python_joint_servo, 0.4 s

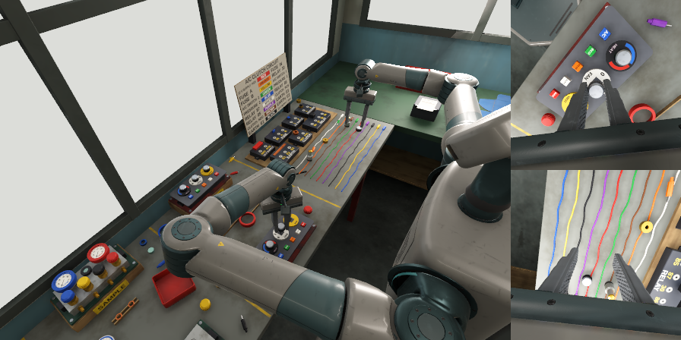R joints 83 82 -83 85 -90 90 -93, 501 -677 114, 0 1 -100, 99 10 0, 62. L joints 95 17 -101 115 -90 79 -123, 483 0 85, 0 0 -100, 65 76 0, 27. Torso joints 716. Camera 166 483 907, 47 -56 -69, -80 -59 -7
right.servo_j([1.448, 1.439, -1.442, 1.484, -1.577, 1.572, -1.630])
right.gripper.move(0.062)
left.servo_j([1.653, 0.298, -1.768, 2.003, -1.576, 1.380, -2.145])
left.gripper.move(0.027)
torso.move(0.716)

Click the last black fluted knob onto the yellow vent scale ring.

right.servo_j([1.405, 1.374, -1.430, 1.092, -1.587, 1.528, -1.852])
left.servo_j([1.653, 0.299, -1.768, 2.004, -1.575, 1.380, -2.145])
left.gripper.move(0.000)
